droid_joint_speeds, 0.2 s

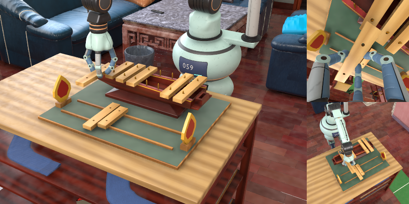R joints 9 43 63 1 67 -100, 616 -97 159, 1 -1 -100, -1 100 -1, 37, tips 0 -33 146, 19 12 145, -20 12 145. Torso joints 289. Base. Camera 1544 682 711, -75 -45 -49, -52 85 1

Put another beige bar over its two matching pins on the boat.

[-0.29, -0.48, 0.90, -0.04, -0.42, 0.30, 0.85, 0.000, 0.000, 0.000, 0.000, 0.000, 0.000, 0.000, 0.000, 0.000, 0.000, 0.000, 0.000, 0.00]
